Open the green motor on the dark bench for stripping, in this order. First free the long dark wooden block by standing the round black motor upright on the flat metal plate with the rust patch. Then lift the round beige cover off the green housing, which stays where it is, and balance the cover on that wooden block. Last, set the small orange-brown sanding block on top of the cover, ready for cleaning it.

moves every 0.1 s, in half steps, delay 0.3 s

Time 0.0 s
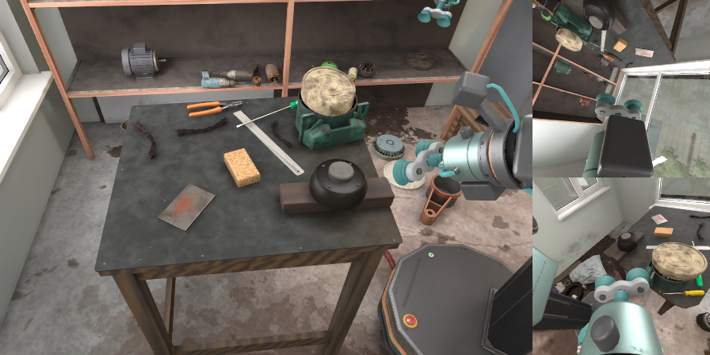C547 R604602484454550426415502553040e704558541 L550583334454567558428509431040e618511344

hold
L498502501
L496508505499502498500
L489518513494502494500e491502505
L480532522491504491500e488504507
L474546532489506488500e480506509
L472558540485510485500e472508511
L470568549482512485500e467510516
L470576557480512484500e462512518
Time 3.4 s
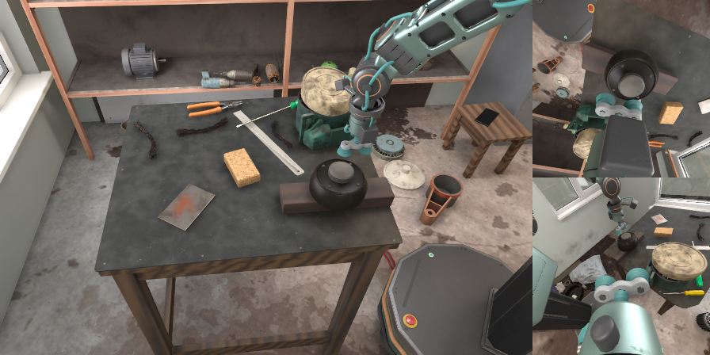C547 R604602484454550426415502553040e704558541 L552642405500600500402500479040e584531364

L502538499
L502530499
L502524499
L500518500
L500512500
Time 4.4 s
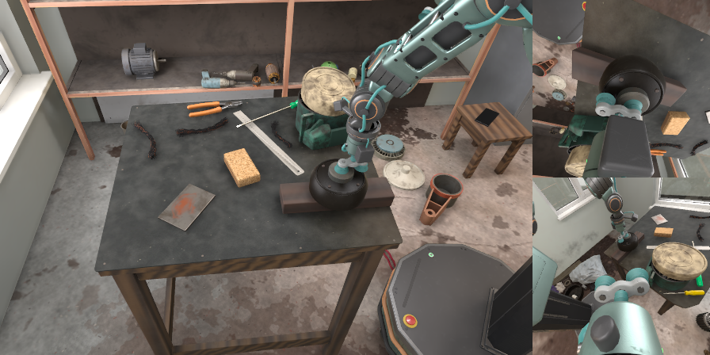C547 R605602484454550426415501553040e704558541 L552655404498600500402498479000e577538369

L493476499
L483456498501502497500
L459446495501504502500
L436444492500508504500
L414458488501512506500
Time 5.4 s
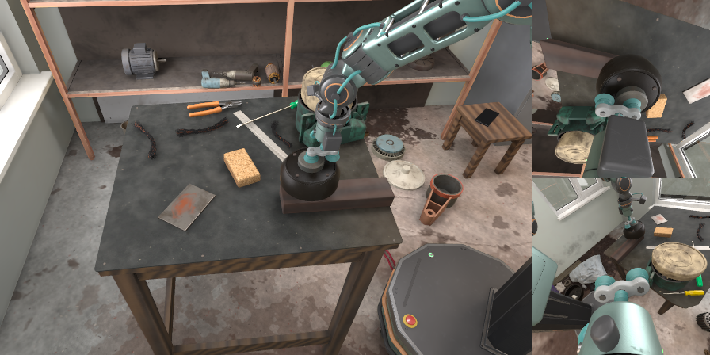C547 R604602484454550426416502553040e704558541 L530645402493600500401493489000e578536366

L396496484500514509500
L396496484500514509500
L397496483500514509500
L398496485500514509500
L398500485500514509500
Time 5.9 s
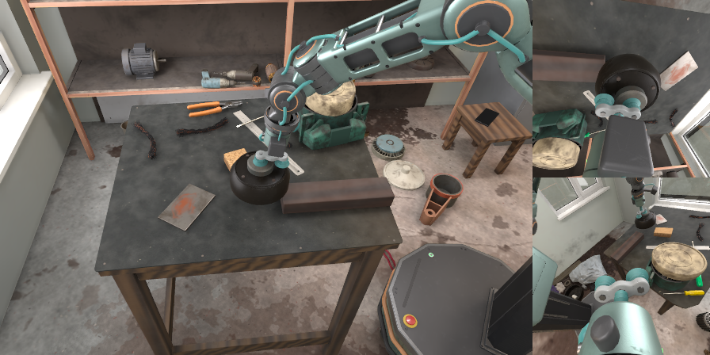C547 R604602484454550426416502554040e704558541 L502646398484599502401484502000e570547369

L398506485500514509500
L405514486500514509500
L415522487499512507500
L437528489500508504500
L458532493499504503500
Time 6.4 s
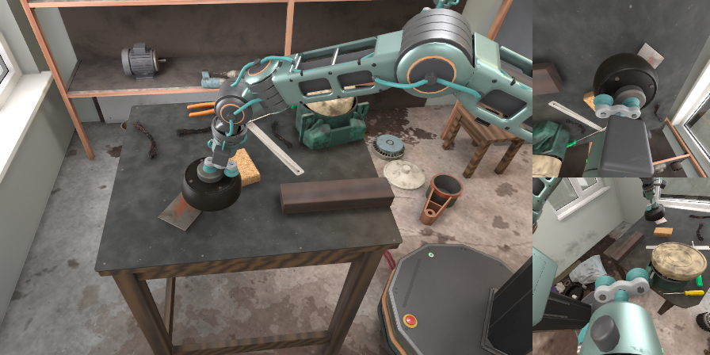C547 R604602484454550426416502554040e704558541 L475649394476597505404476516000e560566371

L480528497
L496518497
L504504500
hold
hold
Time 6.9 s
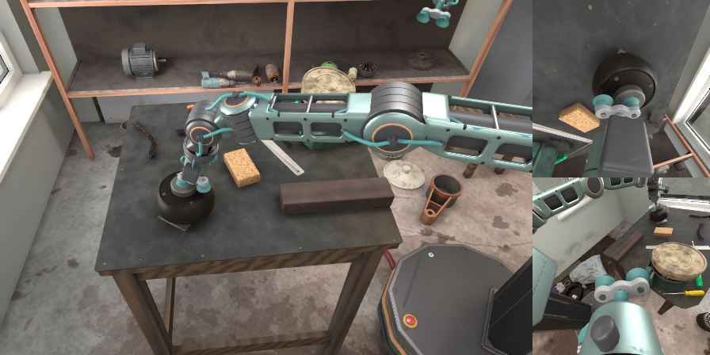C547 R604602484455550426416502553040e704558541 L461659392473596506406472521000e555595372

hold
hold
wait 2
L509486500
hold
L506486499500500496500
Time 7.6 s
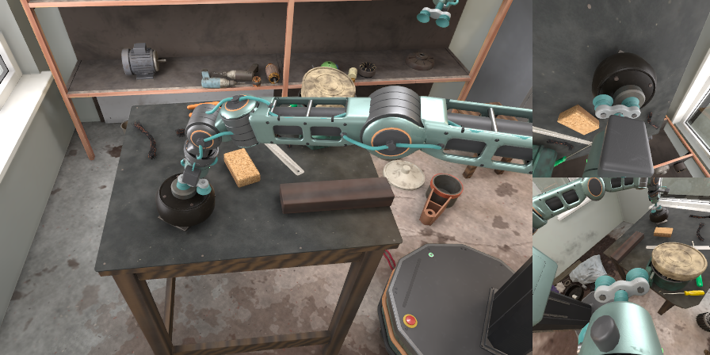C547 R604602484455550426415502553040e704558541 L461660392473596506406472521000e555597372

hold
L504490500499500498500
L506492499
L506496499
L506502499
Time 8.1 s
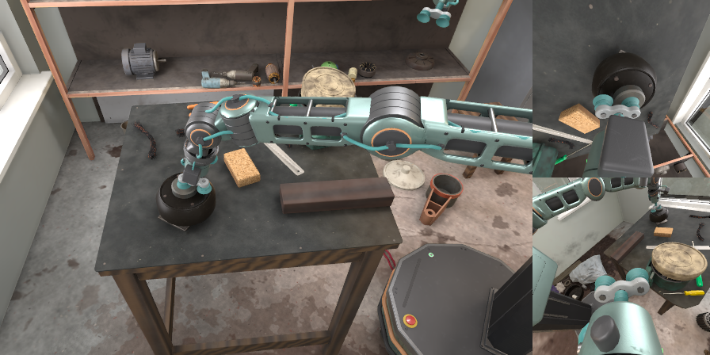C547 R604602484455550426416502553040e704558541 L461659392474596506406473521000e555597372

L504506500
L504504500
L506502499
L506504499
hold
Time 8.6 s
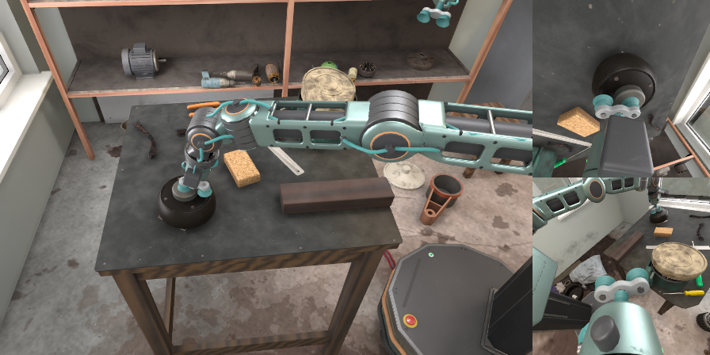C547 R604602484455550426416502553040e704558541 L461662392473596506406473521000e555599372

hold
L504512498499500498530
hold
L505510497499500498500
hold
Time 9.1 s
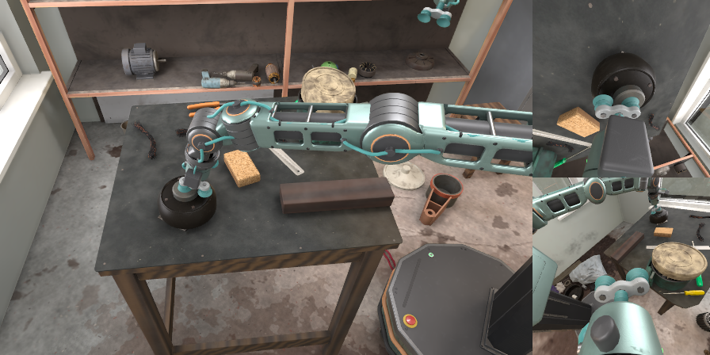C547 R604602484454550426416502553040e704558541 L462662392473596506406472520000e555600372

hold
hold
L501498502
L501488502
L500476500501502502500
L500456500501504506500
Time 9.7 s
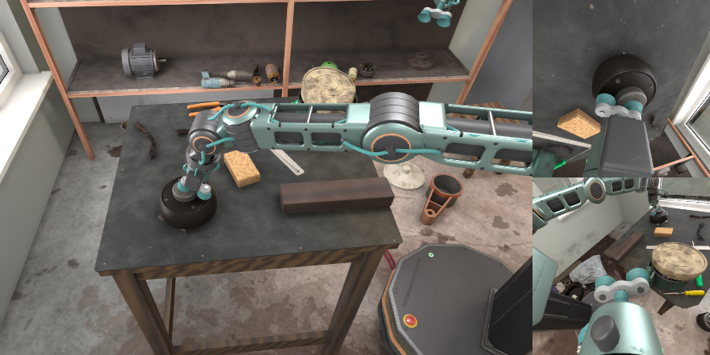C547 R604602484454550426415502553040e704558541 L462663392473596506406472520040e555600372

L502434504502508508500
L511414512503512514500
L522406524505516522500
L541412541507518526500e540360494
L557428558507520526500
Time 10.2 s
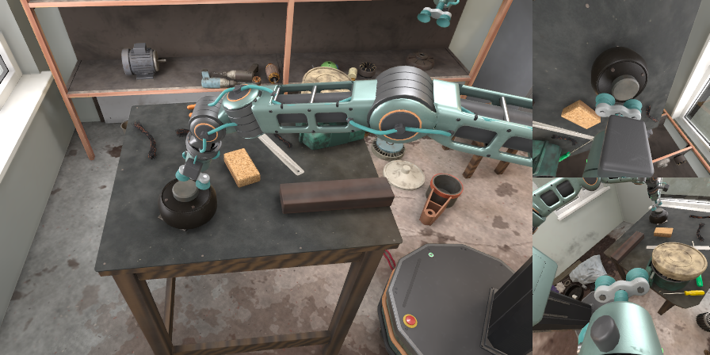C547 R604602484454550426415502553040e704558541 L462653393469595508408468524040e555588371

L568450570506520524500
L574468576506522524500
L575480580506522524500
L575488580507520526500
L577494579506520524500
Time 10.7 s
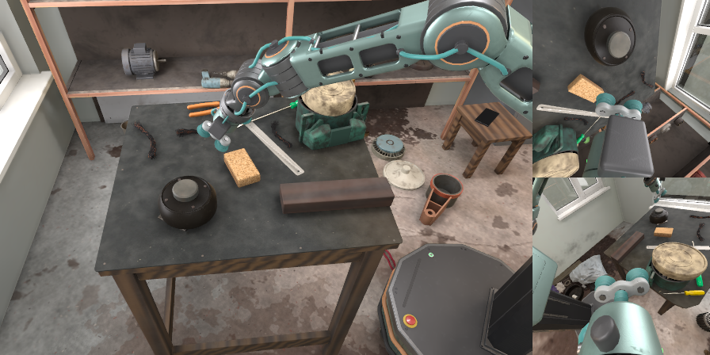C547 R604602484454550426415502553040e704558541 L476634406450584521424446536040e565555370

L577494579504520520500
L575496580498520508500
L575496580490520494500
L572496577484520484500
L569494572480518479500
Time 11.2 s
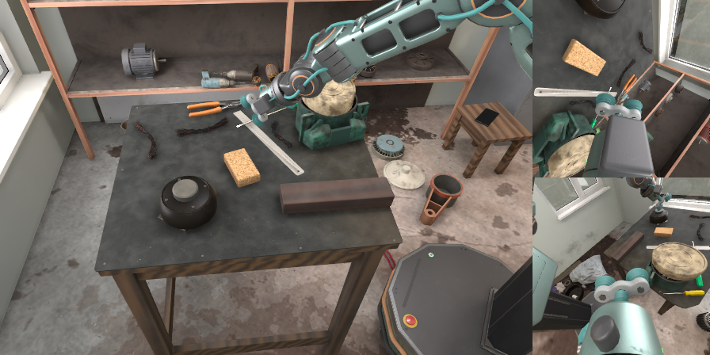C547 R604602484454550426415502553040e704558541 L496631427439571535445430546040e576542376

L565496569478516476500e534498554
L565496569477516474500
L565496569477518474500
L567496568477518474500
L566498567477518474500
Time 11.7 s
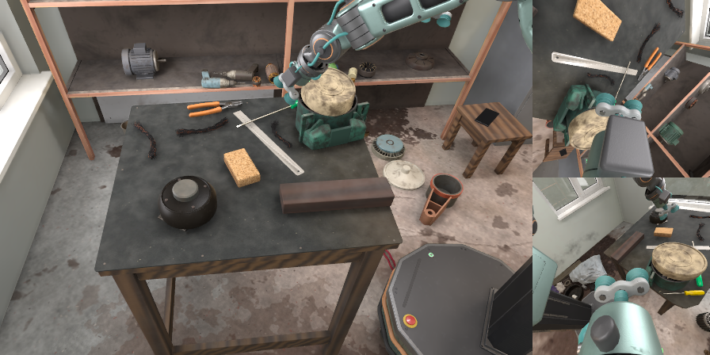C547 R604602484454550426415502553040e704558541 L514630447457585530444449565040e585539389

L564498567478518476500
L564502567478518476500
L567508568478518476500
L560516560480516479500
L552524554483514482500
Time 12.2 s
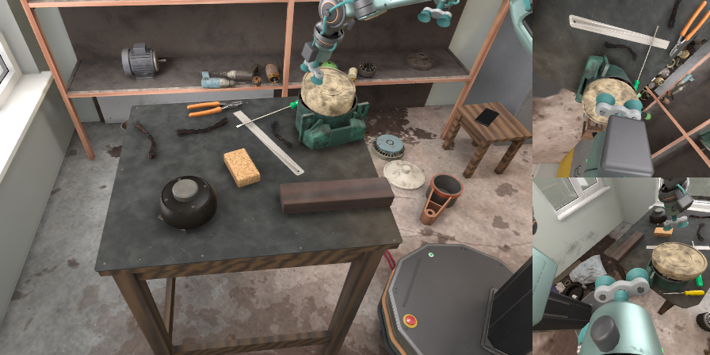C547 R604602484454550426416502553040e704558541 L532629465482597515448477582040e590544402

L536530537488510486500
L518530520492506490500
L506522506
hold
hold
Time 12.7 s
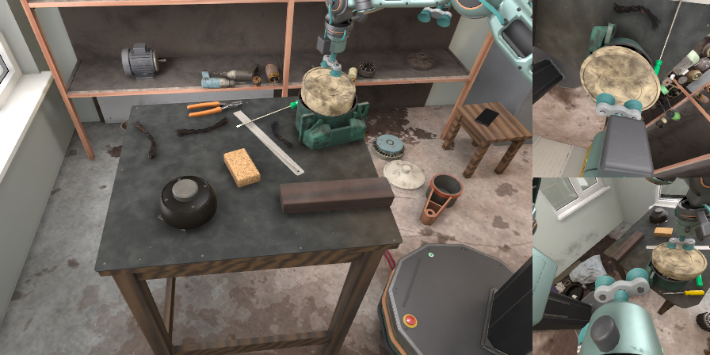C547 R604602485454550426416502553040e704558541 L545635479499600501456499590040e593557415

hold
hold
hold
L499500498
L496502497
L496502500
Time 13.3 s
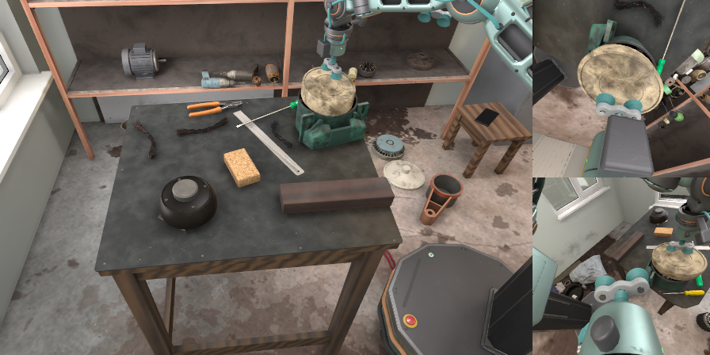C547 R604602484454550426415502553040e704558541 L546637479500600500457500590040e592559416

hold
hold
hold
L501516497500500500460
L499530498
L498536501
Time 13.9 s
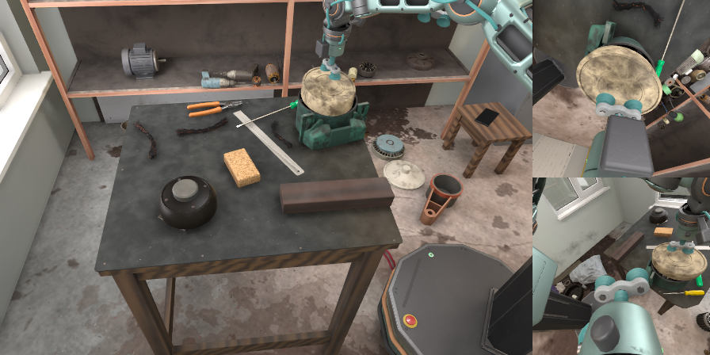C547 R604602484454550426416502553040e704558541 L545637479500600500457500590040e592560416

L498532501
L500524500
L502518499
L500512500
L499512498
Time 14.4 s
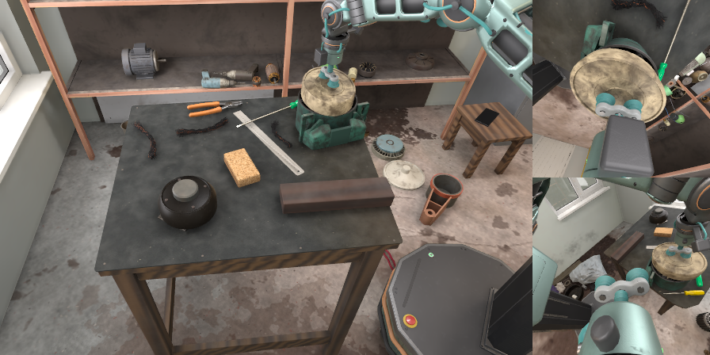C547 R604602484454550426416502553040e704558541 L545644479500600500457500590000e590563418

hold
hold
hold
hold
L498502501
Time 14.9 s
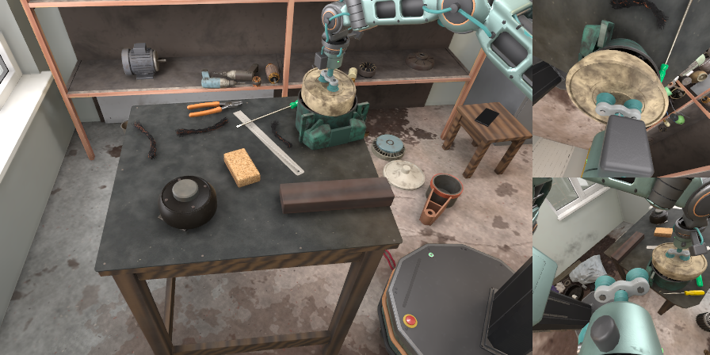C547 R605602484454550426416501553040e704558541 L545646479499600501457499590000e590565418

L499492498
L499472494
L500454484
L502450458
L504456432
L504470411
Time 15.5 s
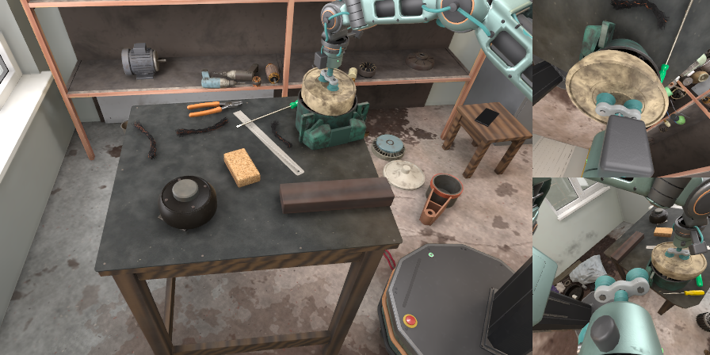C547 R604603485454550426415502553040e704558541 L545644479500600500457500590000e591563417

L504486400
L504496395e507440451
L504500395
L504504395
L504506395
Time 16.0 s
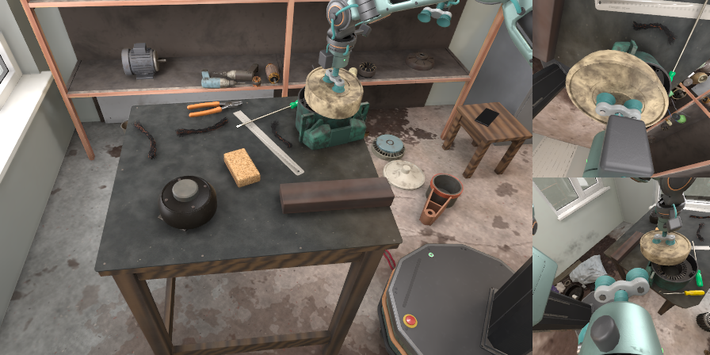C547 R604602484454550426415502553040e704558541 L545636460500600501457499590000e592546406

L504508395
L504512395
L505518397
L504526400
L503536409
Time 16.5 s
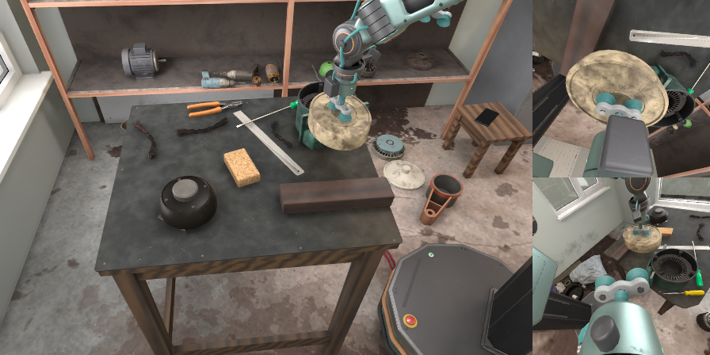C547 R604602484454550426415502553040e704558542 L546638432500600501457499590000e593534393

L504546425
L503550448
L501548468
L500540484
L502528495
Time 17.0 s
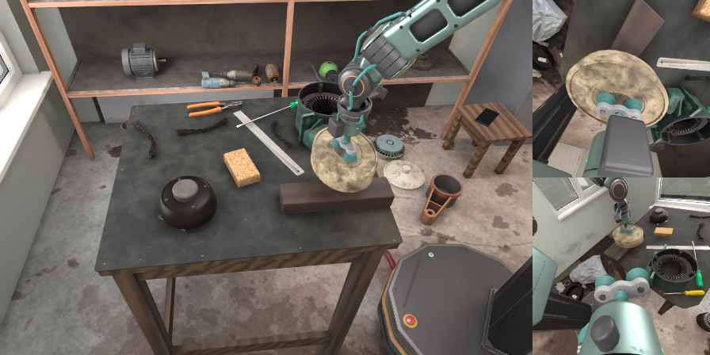C547 R604602484454550426415502553040e704558542 L547647408500600500457500590000e589532383

L502512499
hold
hold
hold
L500498500
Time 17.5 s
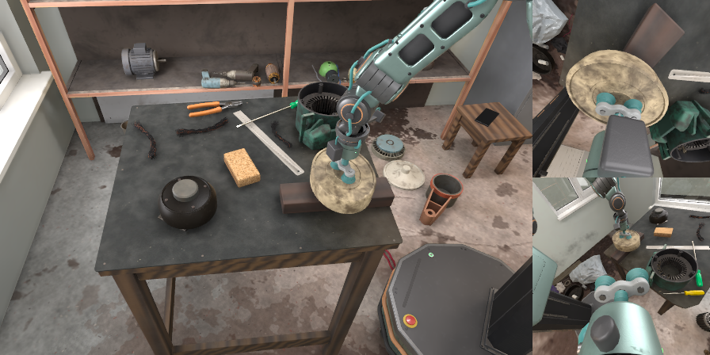C547 R604602484454550426416502553040e704558541 L547657403500600500457500590000e584537384

L500502500
L500510500
L500514500
L500514500
L500512500
L502508499
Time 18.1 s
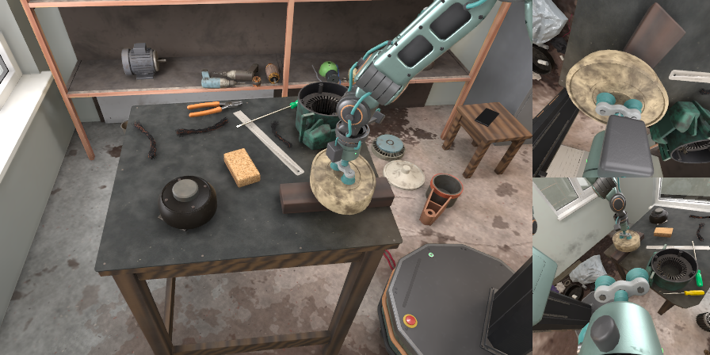C547 R604602484454550426415502553040e704558541 L547658403500600500457500590000e583538384

L500504500
hold
hold
hold
L500504500501500502530
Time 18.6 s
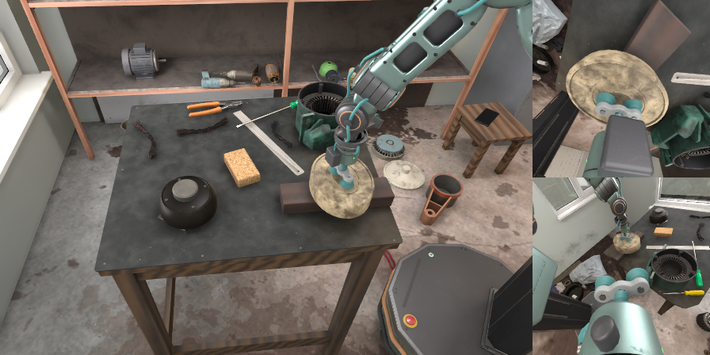C547 R604602484454550426415502553040e704558541 L547661403500600500457500590000e581540385

hold
hold
hold
hold
hold
hold
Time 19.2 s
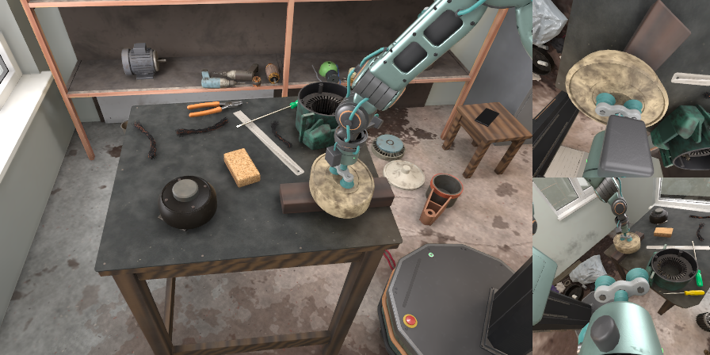C547 R604602484454550426415502553040e704558542 L547661403500600500457500590040e581540386

L499496498
L499490498
L500480500502500504500
L493470504505500509500
L478462510509500516500
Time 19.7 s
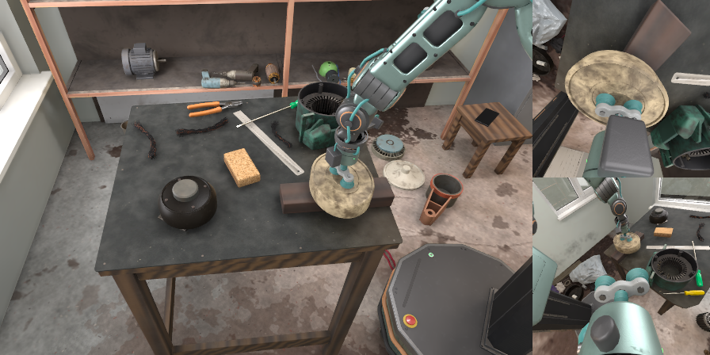C547 R604602484454550426416502553040e704558541 L547661403500600500457500590040e581540385

L459466516513500525500
L443478520515500531500
L433488523516500534500
L432496526516500534500
L432500526517500536500e487518509
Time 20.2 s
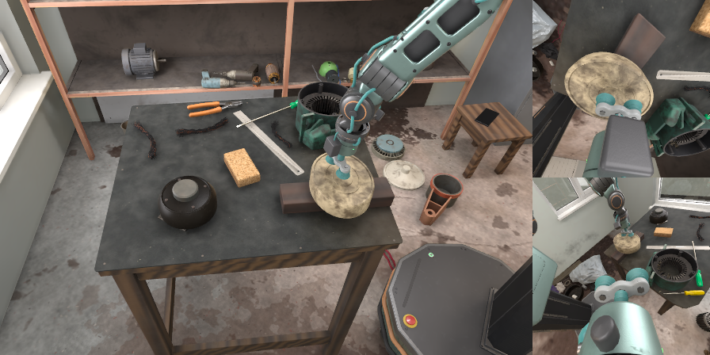C547 R604602484454550426415502553040e704558541 L543654405488599506457489590040e585535383

L431502524517500536500e483524511
L424504528513500527500
L413508532506500511500
L406514533496500493500
L408516532488500479500
